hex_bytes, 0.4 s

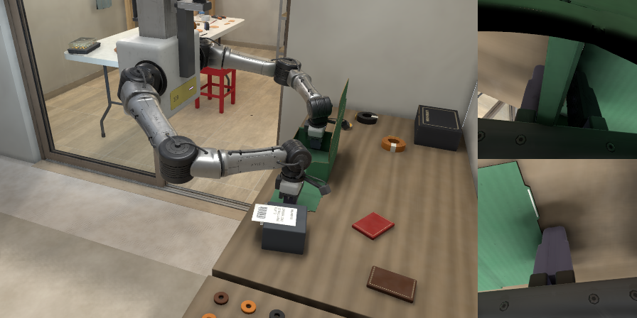R 174 727 1011, 0 100 0, -35 0 -94, 0. L 317 708 1402, 11 95 30, -32 32 -89, 26. Base. Camera 739, 1 49 87, 100 -3 0

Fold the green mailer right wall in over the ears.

8017E0732800800800FFF800800800800800800CE7800800800
